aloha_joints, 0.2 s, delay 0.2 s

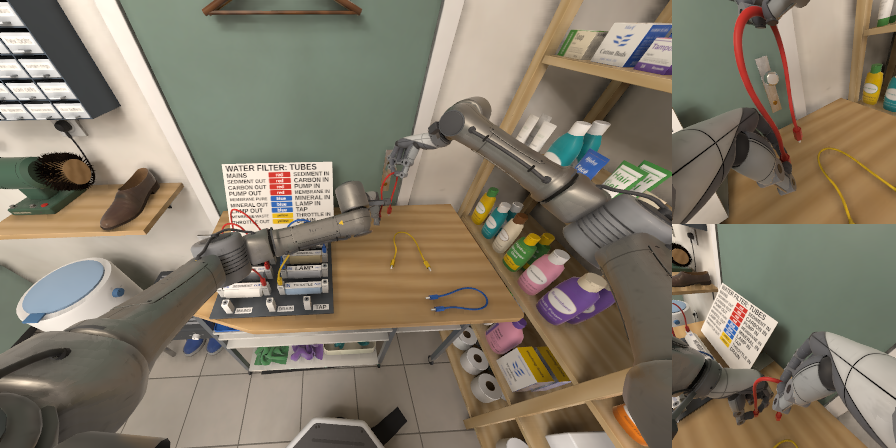R joints 67 48 -45 88 84 -66 23, 753 -140 1173, -18 29 -94, 86 52 0, 0, tips 19 44 122, 19 60 123, 7 49 68, -11 47 60. L joints 58 18 -62 83 26 -58 80, 739 -110 1004, 5 -38 -92, -99 9 -9, 0, tips 18 -39 122, 19 -63 123, 7 -47 72, -11 -44 64. Torso joints 832. Base. Head 3 43. Camera 141 3 1535, 72 5 -69, 6 -100 0
[1.021, 0.316, -1.089, 1.447, 0.450, -1.012, 1.389, 0.00, 0.018, -0.039, 0.122, 0.019, -0.063, 0.123, 0.007, -0.047, 0.072, -0.011, -0.044, 0.064, 1.164, 0.836, -0.781, 1.529, 1.470, -1.159, 0.398, 0.00, 0.019, 0.044, 0.122, 0.019, 0.060, 0.123, 0.007, 0.049, 0.068, -0.011, 0.047, 0.060, 0.832, 0.000, 0.000, 0.000, 0.061, 0.754]

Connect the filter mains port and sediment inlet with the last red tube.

[1.021, 0.316, -1.089, 1.448, 0.449, -1.012, 1.389, 0.00, 0.021, -0.065, 0.109, 0.024, -0.039, 0.108, 0.007, -0.048, 0.068, -0.011, -0.045, 0.061, 1.164, 0.836, -0.781, 1.529, 1.470, -1.159, 0.398, 0.15, 0.016, 0.026, 0.122, 0.017, 0.075, 0.123, 0.007, 0.047, 0.077, -0.011, 0.043, 0.069, 0.832, 0.000, 0.000, 0.000, 0.060, 0.754]
